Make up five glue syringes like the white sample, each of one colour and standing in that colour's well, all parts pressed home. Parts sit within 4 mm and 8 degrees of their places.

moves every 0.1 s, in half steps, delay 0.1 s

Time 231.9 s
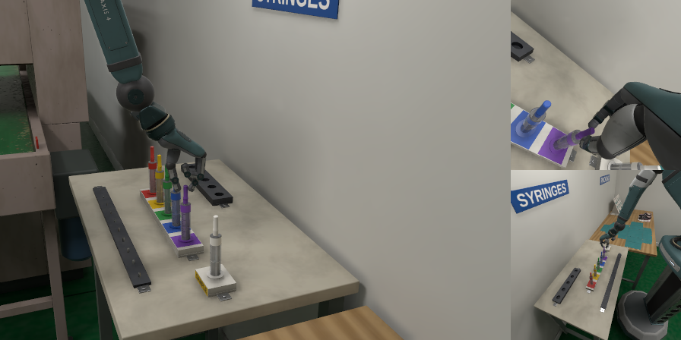C520 R462611523494600496597506525007t515530625i515561626m506544570e405475507

R500490500501500498500m500500502
R500472500m500500502
R500464500502500492500m500500502
R503470503504502487500m500500502
R505482504505502483500
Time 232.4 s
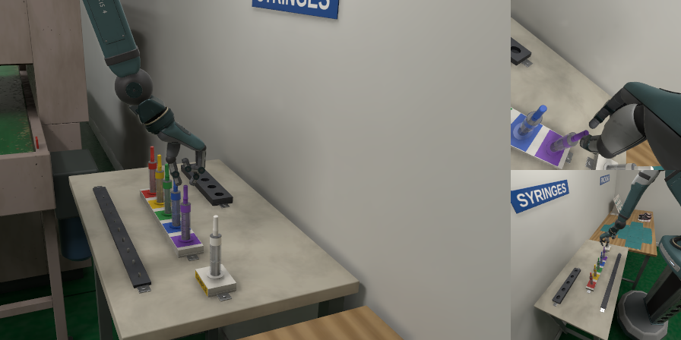C520 R462606523497600497597504525007t515531625i515562626m506544573e402472506

R508488507506500481500
R508492507507500477500
R512496508508500473500
R514498510509500469500
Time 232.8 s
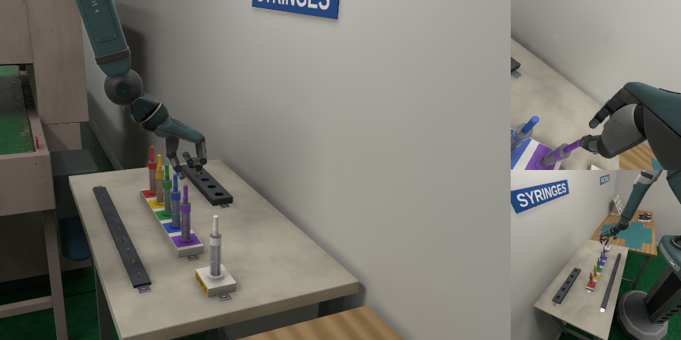C520 R464603524511599501596489524007t515531625i515562626m506544574e402471506

R516500511509500467500
R514502510509500467500
R514504510508500471500
R514506510507500477500
